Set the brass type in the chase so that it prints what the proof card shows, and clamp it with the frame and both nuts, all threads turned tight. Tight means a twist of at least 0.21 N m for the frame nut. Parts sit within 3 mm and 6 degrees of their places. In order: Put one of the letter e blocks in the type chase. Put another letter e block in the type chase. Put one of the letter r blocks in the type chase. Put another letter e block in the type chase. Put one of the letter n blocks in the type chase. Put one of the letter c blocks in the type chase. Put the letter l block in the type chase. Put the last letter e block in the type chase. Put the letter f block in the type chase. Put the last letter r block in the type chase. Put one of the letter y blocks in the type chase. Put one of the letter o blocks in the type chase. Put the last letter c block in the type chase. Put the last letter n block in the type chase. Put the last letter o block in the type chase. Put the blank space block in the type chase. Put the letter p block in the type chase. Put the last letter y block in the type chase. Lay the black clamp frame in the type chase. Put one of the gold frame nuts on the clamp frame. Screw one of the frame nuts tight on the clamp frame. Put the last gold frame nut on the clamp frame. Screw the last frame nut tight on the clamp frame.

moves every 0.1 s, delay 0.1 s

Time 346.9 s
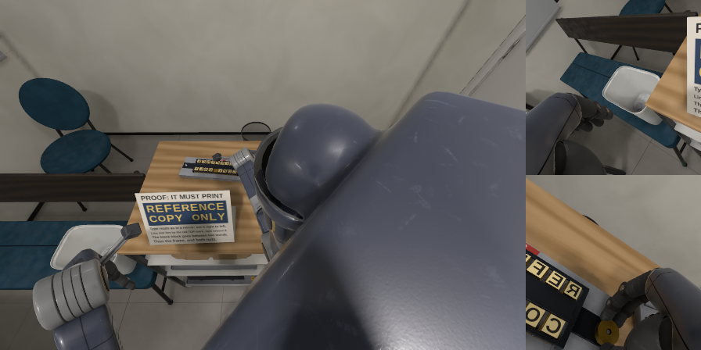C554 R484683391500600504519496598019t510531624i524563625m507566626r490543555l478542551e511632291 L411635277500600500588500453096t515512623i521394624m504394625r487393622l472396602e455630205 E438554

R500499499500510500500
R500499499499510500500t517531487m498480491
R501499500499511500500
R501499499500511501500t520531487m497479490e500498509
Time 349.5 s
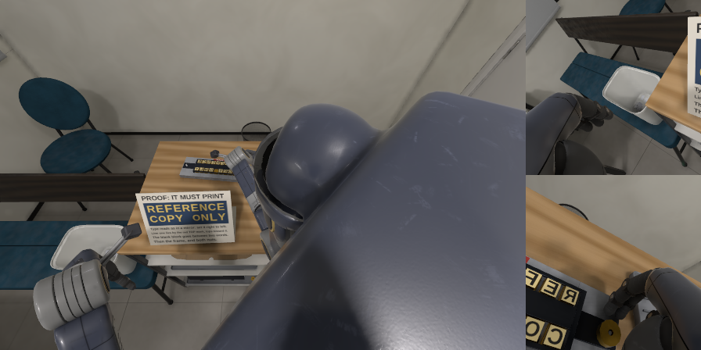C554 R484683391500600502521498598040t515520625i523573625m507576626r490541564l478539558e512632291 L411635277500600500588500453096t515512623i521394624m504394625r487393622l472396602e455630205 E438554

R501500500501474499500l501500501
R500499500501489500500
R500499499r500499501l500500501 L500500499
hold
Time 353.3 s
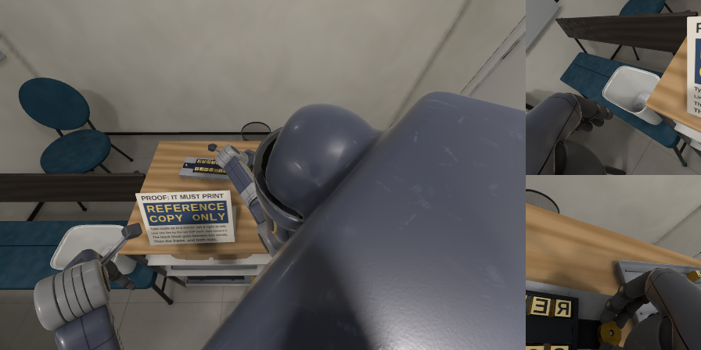C554 R484683391500600503556497583017t510531624i524561625m505565625r490543556l478542551e509630299 L411635277500600500588500453096t515512623i521394624m504394625r487393622l472396602e455630205 E438554

R503499499500506500500t512527490
hold
hold
Rt510520493i498493497m500489495
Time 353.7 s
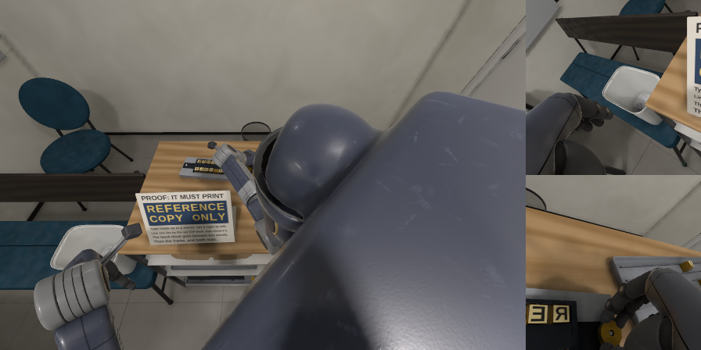C554 R483683391500600504561497579018t510530624i525561624m505565625r490543556l478542551e509630300 L411635277500600500588500453096t515512623i521394624m504394625r487393622l472396602e455630205 E438554

Rt503507498i499497499m500496498
Rt500499500i500501500m500501500
Rt500498500i500502500m500502500
Rt500498500i500504500m500503500
Rt500497500i500504500m500505500
Rt503492500i499509500m500507500r500498504l500498504
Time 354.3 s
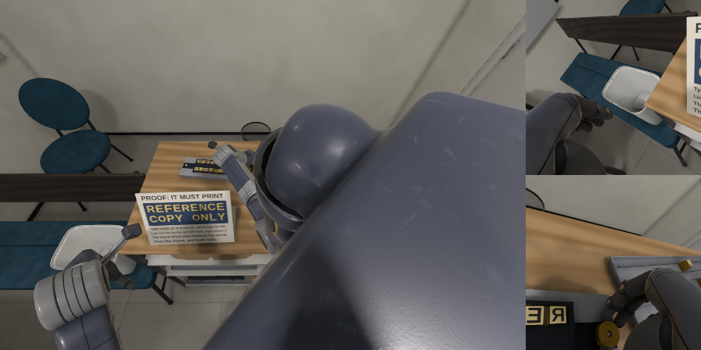C554 R484683391500600503561497579026t510526624i525565625m505568625r490543556l478542551e508630300 L411635277500600500588500453096t515512623i521394624m504394625r487393622l472396602e455630205 E438554

Rt504493500m501504500r500499504l500499503
Rt504496500r500498507l501498506
Ri500502501l501499503
R501499499500497500500m500500501r500500504l500500502
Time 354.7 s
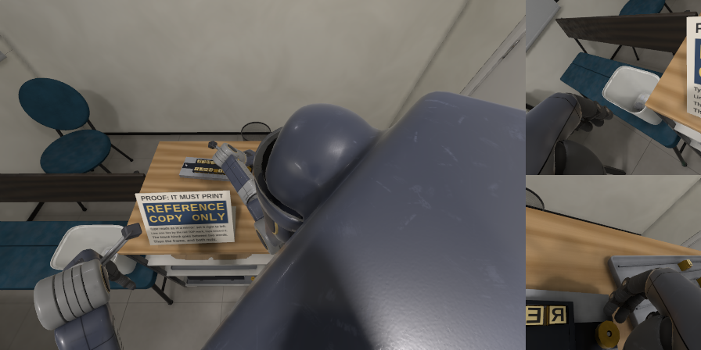C554 R484683391500600503561497579038t514520624i524573625m506573625r490540563l479539556e508630300 L411635277500600500588500453096t515512623i521394624m504394625r487393622l472396602e455630205 E438554

R501498498500483500500r500500502l500500502
R500498497500469499500r500500502
R500498497500463499500
R501498498500462499500r500500501l500500502
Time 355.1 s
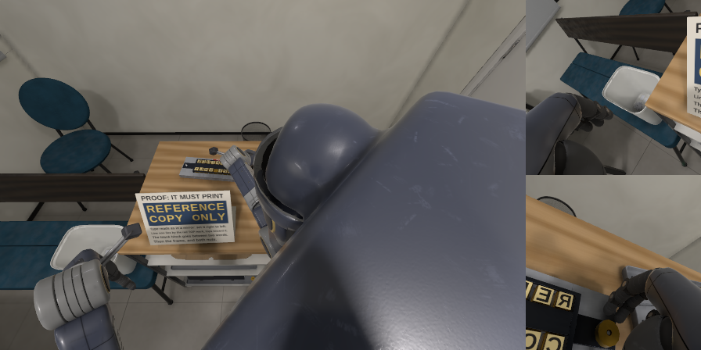C554 R484683391500600503533497594038t514520624i524573626m506573626r490540565l478539558e511631295 L411635277500600500588500453096t515512623i521394624m504394625r487393622l472396602e455630205 E438554

R501498499500462499500r500500501
R500499500501463499500
R500500500501463499500l501500500
R501500499500464499500
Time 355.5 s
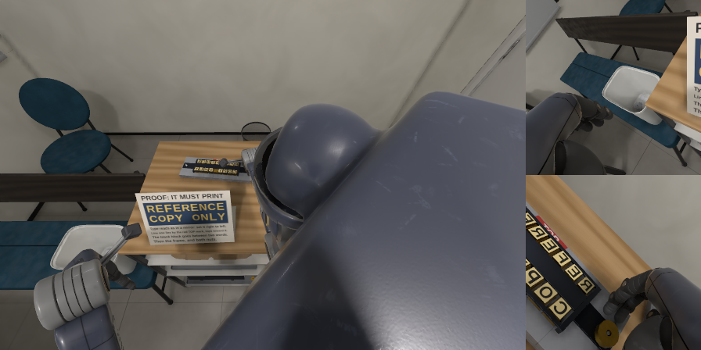C554 R484683391500600503477497597038t514520624i524573626m506573626r490540566l478539560e513632290 L411635277500600500588500453096t515512623i521394624m504394625r487393622l472396602e455630205 E438554

R501499499500475500500
hold
hold
hold
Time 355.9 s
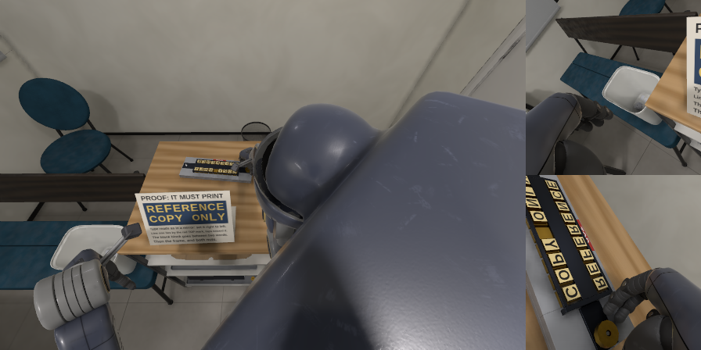C554 R484683391500600503450497587038t514520624i524573626m506573626r490540566l479539559e514632292 L411635277500600500588500453096t515512623i521394624m504394625r487393622l472396602e455630205 E438554

Rt501501501i500498500m500497500
Rt501504501i500494500m500494500
R501500499500504500500t501505500
R500500499500507500500t500506500i500494500m500494500
R500500498500509500500t500506500i500494500m500494500
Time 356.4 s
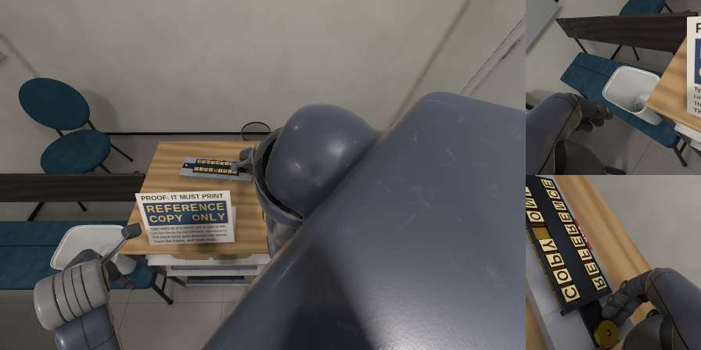C554 R484683391500600503454497588029t515524625i524568626m506567626r490540566l479539559e514632292 L411635277500600500588500453096t515512623i521394624m504394625r487393622l472396602e455630205 E438554

R500500498500509500500i500494500m500494500
R501500498500509500500t500505500i500493500m500499500
R501500498500509500500t500502499i499498499m500497498
R500500498500509500500t501512497i498494498m500492497r500500499l500500499
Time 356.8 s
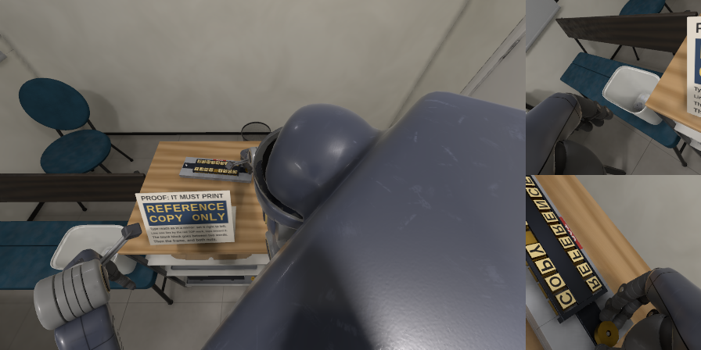C554 R484683391500600503466497594022t515527625i525563626m506565627r490540566l479539559e514632290 L411635277500600500588500453096t515512623i521394624m504394625r487393622l472396602e455630205 E438554

R501500498500509500500t503522493i498489496m499487495r500500497l500500497
R501500498500509500500t504529489i498486495m499484493
R501500499500509500500r500500497
R501500499500509500500t506527490i497487495m500483492r500500497l501501498
